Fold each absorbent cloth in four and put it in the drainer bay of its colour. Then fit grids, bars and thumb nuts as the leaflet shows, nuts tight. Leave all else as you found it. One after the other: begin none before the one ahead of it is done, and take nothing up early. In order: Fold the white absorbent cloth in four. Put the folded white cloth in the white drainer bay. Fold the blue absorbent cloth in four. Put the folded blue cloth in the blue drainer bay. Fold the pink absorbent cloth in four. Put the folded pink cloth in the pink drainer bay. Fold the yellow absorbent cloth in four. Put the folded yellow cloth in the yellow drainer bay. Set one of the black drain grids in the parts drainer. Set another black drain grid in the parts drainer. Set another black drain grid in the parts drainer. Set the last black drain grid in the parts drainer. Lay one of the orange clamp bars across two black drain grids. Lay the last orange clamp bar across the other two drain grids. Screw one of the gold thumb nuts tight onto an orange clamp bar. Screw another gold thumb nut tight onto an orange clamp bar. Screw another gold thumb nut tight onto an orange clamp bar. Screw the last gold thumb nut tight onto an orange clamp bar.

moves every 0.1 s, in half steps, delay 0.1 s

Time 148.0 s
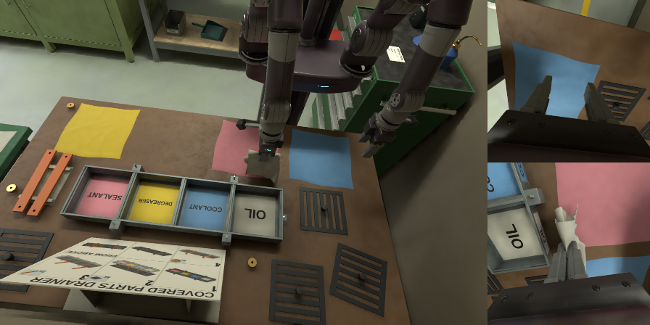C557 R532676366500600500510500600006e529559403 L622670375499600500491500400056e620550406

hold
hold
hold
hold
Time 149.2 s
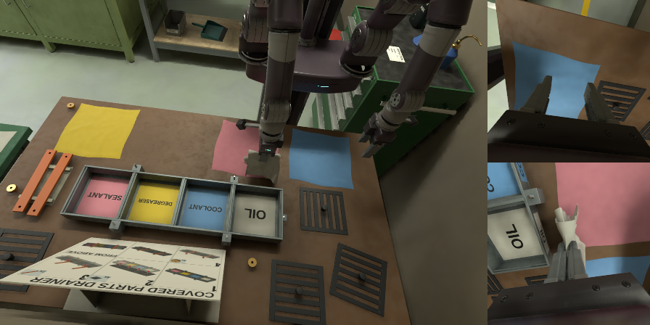C557 R532676366500600500510500600006e529559403 L622670375499600500491500400056e620550406

hold
hold
hold
hold
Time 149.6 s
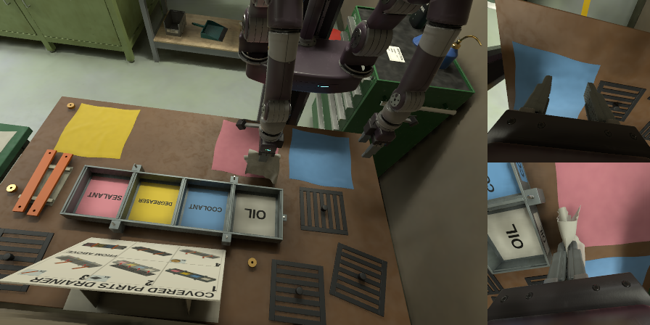C557 R532676366500600500510500600006e529559403 L622670375499600500491500400056e620550406

hold
hold
hold
hold
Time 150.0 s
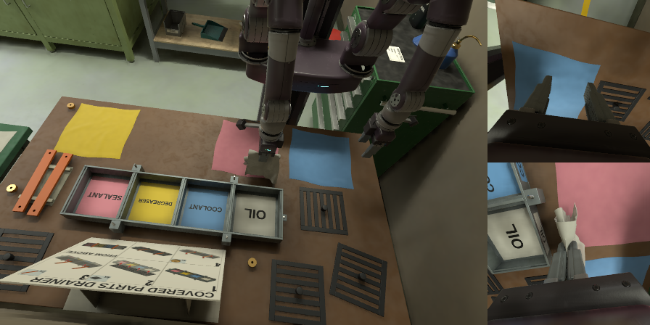C557 R532676365500600500510500600006e529559403 L622670375499600500491500400056e620550406

hold
hold
R499500486
R497502468
